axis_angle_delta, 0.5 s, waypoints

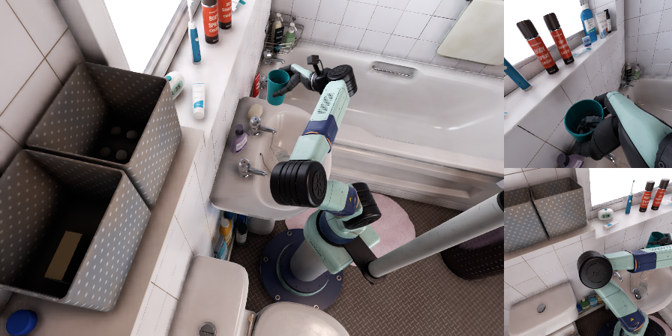R 475 13 1103, 35 70 -63, 86 -50 -8, 55, tips 16 10 124, 21 78 125, 3 81 126, -13 80 121, -27 74 109. Camera -80 515 1880, 38 -30 -88, -54 -84 5

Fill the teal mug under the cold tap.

position: 6.4 4.3 10.3; rotation: 0.06 -0.91 0.41 5.4; gripper: 4.0; thumb: 0.1 3.5 -0.7; index: -0.1 -1.8 -0.3; middle: 0.0 -1.3 -0.3; ring: 0.0 -0.3 0.0; little: 0.0 0.0 0.0
